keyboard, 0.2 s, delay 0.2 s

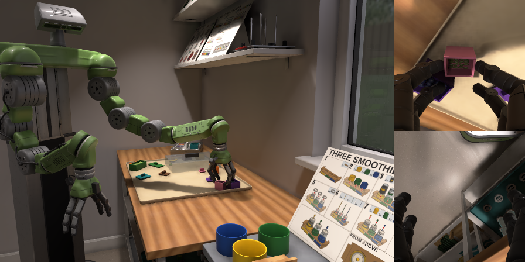R -360 443 932, 0 100 0, 47 0 89, 126, tips 18 -74 147, 18 74 147, -18 74 147, -18 -74 147. L 109 437 1312, 8 99 15, -84 -2 55, 40, tips 19 28 146, 18 -28 147, -18 -28 147, -18 28 147. Base. Camera 480, 0 16 99, 100 1 0

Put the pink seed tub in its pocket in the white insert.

L> x18 thumb 0 -2 -1 index 0 5 -2 middle 0 6 -2 ring 0 -5 -2
